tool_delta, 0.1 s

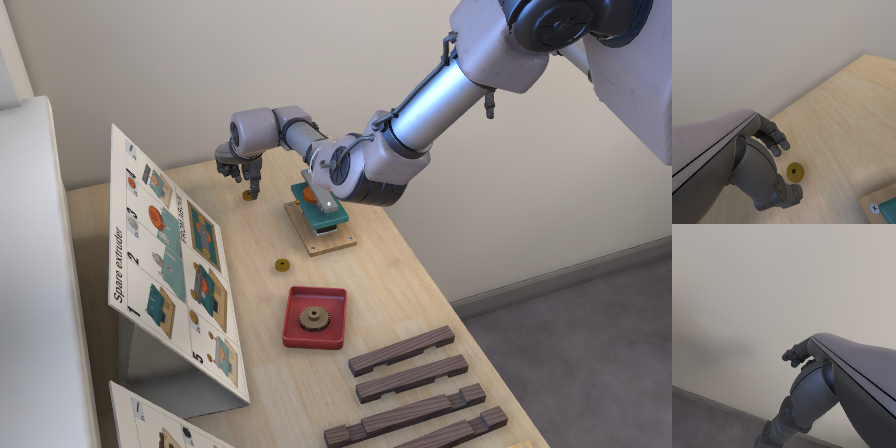R 316 747 1295, 0 100 0, -20 0 98, 96, tips 15 -12 123, 26 105 124, 5 106 125, -16 106 122, -40 102 103. L -178 832 1100, -1 100 1, 45 1 -89, 48, tips 15 -15 124, 23 -78 126, 5 -78 125, -11 -40 66, -27 -38 60. Base. Camera 1720, 0 65 76, 100 0 0

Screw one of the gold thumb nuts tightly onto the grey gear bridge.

R500500500 L500501506500500500495t500496500i500504500m500504500r500500500l500500500 B500500500
